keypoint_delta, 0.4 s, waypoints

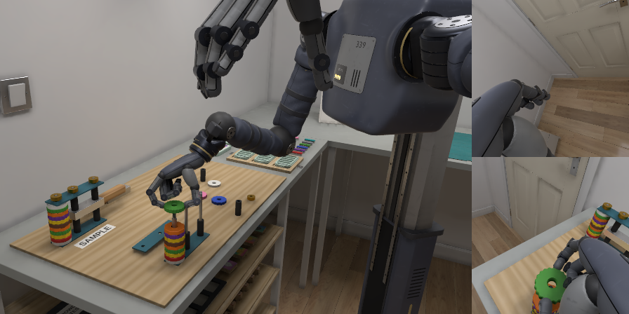R -120 429 800, 4 88 -47, -100 0 -9, 26, tips 17 19 106, 16 76 107, 6 45 63, -10 43 56, -22 42 51. L 33 61 379, 0 100 0, 96 0 29, 96, tips 15 12 123, 21 -106 124, 4 -106 125, -13 -107 122, -28 -104 102. Camera 1423, 1 35 94, 100 -4 0

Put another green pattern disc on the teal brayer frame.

R500505500484499498515499501t500507498i501492498m500500500r500500500l500500500 L500500500
